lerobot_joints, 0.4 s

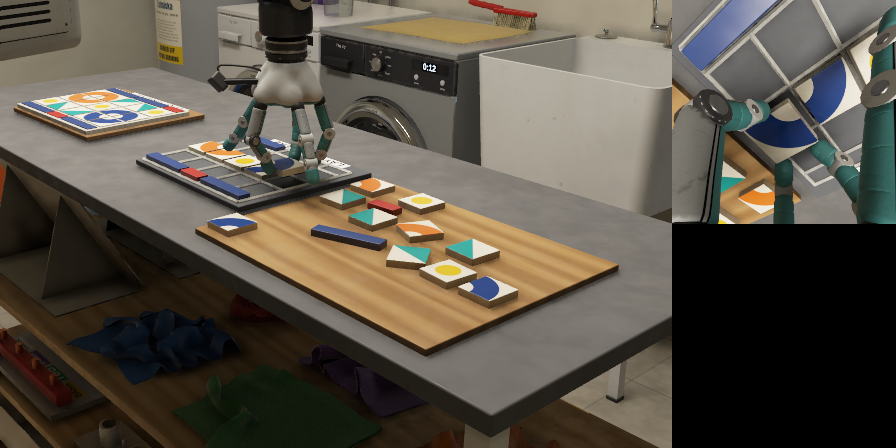R joints 5 54 99 0 27 12, 590 -47 48, 1 0 -100, 95 -31 1, 50, tips 0 -33 147, 103 -34 138, 19 27 147, -20 27 147, -102 -33 138. Torso joints 868. Base. Camera -452 -782 436, 79 49 -36, 53 -85 1
{"j1.pos": 5.3, "j2.pos": 53.8, "j3.pos": 98.8, "j4.pos": 0.3, "j5.pos": 26.9, "j6.pos": 12.3, "grip.pos": 32, "thumb_x.pos": 0.0, "thumb_y.pos": -32.9, "thumb_z.pos": 146.8, "index_x.pos": 103.0, "index_y.pos": -33.8, "index_z.pos": 137.6, "middle_x.pos": 19.3, "middle_y.pos": 26.7, "middle_z.pos": 146.6, "ring_x.pos": -19.8, "ring_y.pos": 26.9, "ring_z.pos": 146.8, "little_x.pos": -101.5, "little_y.pos": -33.1, "little_z.pos": 138.1, "t1.pos": 868.0, "forward.pos": 0.0, "left.pos": 0.0, "turn_left.pos": 0.0}

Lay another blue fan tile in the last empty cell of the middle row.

{"j1.pos": 5.2, "j2.pos": 54.7, "j3.pos": 98.2, "j4.pos": 0.2, "j5.pos": 26.6, "j6.pos": 12.2, "grip.pos": 22, "thumb_x.pos": 0.0, "thumb_y.pos": -28.9, "thumb_z.pos": 145.6, "index_x.pos": 106.5, "index_y.pos": -35.1, "index_z.pos": 134.5, "middle_x.pos": 19.2, "middle_y.pos": 23.7, "middle_z.pos": 145.6, "ring_x.pos": -19.4, "ring_y.pos": 24.3, "ring_z.pos": 146.2, "little_x.pos": -101.5, "little_y.pos": -33.5, "little_z.pos": 137.4, "t1.pos": 868.0, "forward.pos": 0.0, "left.pos": 0.0, "turn_left.pos": 0.0}
